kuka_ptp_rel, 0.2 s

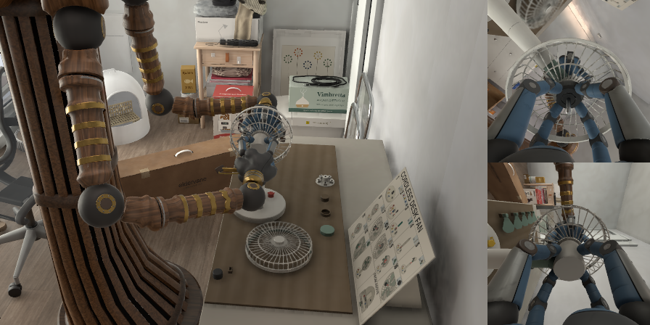R joints 78 39 -113 97 131 -56 -55, 523 -9 1057, 0 100 0, 70 0 71, 50, tips 0 -33 178, 35 1 178, 0 37 178, -35 0 178. L joints 98 7 -91 95 98 -97 -170, 526 69 1058, -1 -100 1, 100 -1 -10, 42, tips 0 31 177, 31 0 178, 0 -31 178, -31 0 178. Torso joints 534. Base. Camera 623 -1470 1886, -9 85 -52, 99 10 0

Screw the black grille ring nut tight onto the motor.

R: GRIP(34.9)
L: PTP_REL {A1 -0.45, A2 0.13, A3 0.47, A4 0.02, A5 0.17, A6 -0.07, A7 -0.59}
L: GRIP(35.1)
L: SET_thumb({thumb_x 0.0, thumb_y 19.1, thumb_z 9.0})
L: SET_index({index_x 27.0, index_y -2.0, index_z 15.0})
L: SET_middle({middle_x -2.0, middle_y -28.1, middle_z 14.1})
L: SET_ring({ring_x -30.1, ring_y 1.9, ring_z 15.1})
